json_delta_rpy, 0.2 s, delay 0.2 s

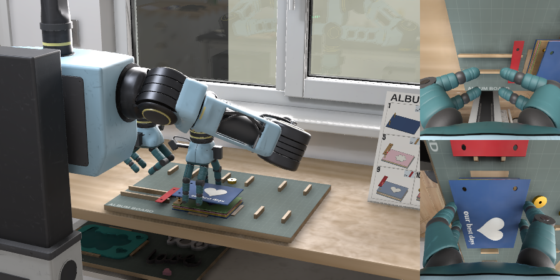R 363 -182 857, 1 1 -100, 100 2 1, 107, tips 19 -62 131, 19 62 132, -19 62 132, -19 -62 132. L 361 -26 878, 0 0 -100, 0 -100 0, 27, tips 19 21 109, 19 -22 109, -19 -22 109, -19 22 109. Base. Camera -1130 -885 1513, 87 40 -30, 41 -91 -1

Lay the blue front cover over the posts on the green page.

{"right": {"position": {"x": 0.5, "y": -0.1, "z": -2.7}, "grip": 0.83}}
